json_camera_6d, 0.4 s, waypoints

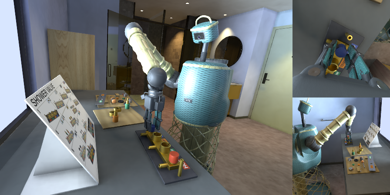R 29 133 697, -8 96 26, 88 -5 47, 35. Base. Camera 364, 9 -96 -25
{"arm": {"position": [0.029, 0.133, 0.697], "rotation": [-0.468, -0.266, 0.843, 0.880, -0.050, 0.473], "gripper": 0.035}, "base": [0.000, 0.000, 0.000]}

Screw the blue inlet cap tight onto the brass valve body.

{"arm": {"position": [0.028, 0.133, 0.696], "rotation": [-0.785, -0.225, 0.577, 0.614, -0.154, 0.775], "gripper": 0.022}, "base": [0.000, 0.000, 0.000]}
